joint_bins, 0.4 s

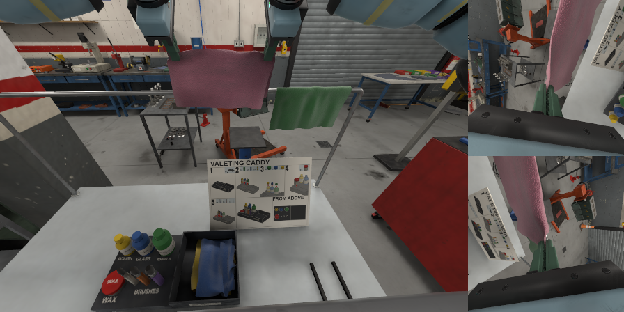R joints 131 21 -85 75 -97 91 -37, 563 -117 1415, 66 -1 -75, 75 1 66, 3. L joints 133 21 -87 75 84 -89 144, 565 117 1417, 66 0 -75, -75 0 -66, 3. Torso joints 516. Base. Camera 99 -5 1454, 79 -4 -62, -5 -100 0

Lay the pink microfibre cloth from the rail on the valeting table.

131 131 129 137 128 130 134 8 133 131 127 135 131 127 132 8 128 128 128 128
